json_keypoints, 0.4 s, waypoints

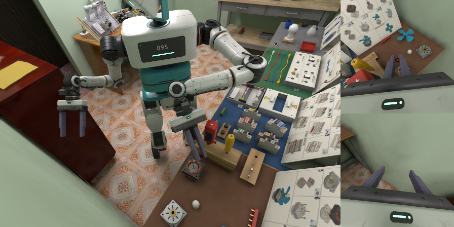R 314 -500 105, 76 -15 -64, -20 -98 0, 90. L 567 70 163, 70 20 -69, 27 -96 0, 16. Base. Camera 863 -25 759, -66 1 -75, 13 99 -10
{"right": {"points": [223.4, -481.3, 181.3, 325.0, -446.0, 104.9, 303.0, -553.4, 104.8]}, "left": {"points": [483.4, 46.8, 245.7, 572.2, 53.1, 163.1, 562.4, 87.8, 163.2]}, "base": [0.0, 0.0, 0.000]}

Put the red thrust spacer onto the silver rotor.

{"right": {"points": [223.0, -481.4, 181.1, 324.6, -446.0, 104.8, 302.7, -553.5, 104.6]}, "left": {"points": [483.5, 46.2, 231.5, 569.9, 61.0, 149.0, 564.3, 80.2, 149.0]}}
